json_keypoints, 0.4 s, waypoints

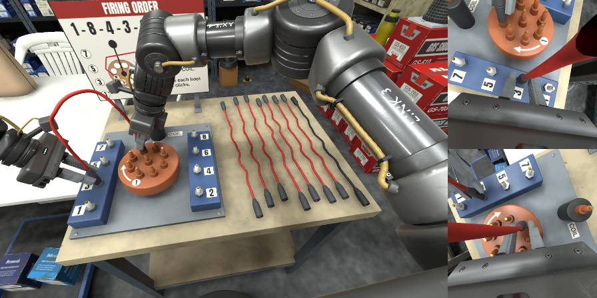R 551 135 119, 7 39 -92, 98 -20 -1, 25. L 478 261 95, 4 -57 -82, -100 -6 -1, 25. Base. Head -10 48. Camera 128 -14 512, 66 -12 -74, -18 -98 0
{"right": {"points": [541.9, 88.0, 229.3, 528.9, 139.6, 119.4, 572.8, 130.5, 119.1]}, "left": {"points": [472.5, 330.2, 193.7, 455.1, 260.2, 95.2, 500.1, 262.8, 95.7]}, "base": [0.0, 0.0, 0.000], "head": [-0.183, 0.830]}

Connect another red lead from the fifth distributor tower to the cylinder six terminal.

{"right": {"points": [537.4, 68.4, 380.2, 524.8, 120.2, 270.3, 568.7, 110.9, 270.1]}, "left": {"points": [469.9, 359.8, 304.0, 452.8, 289.8, 205.5, 497.8, 292.4, 206.1]}, "base": [0.0, 0.0, 0.001]}
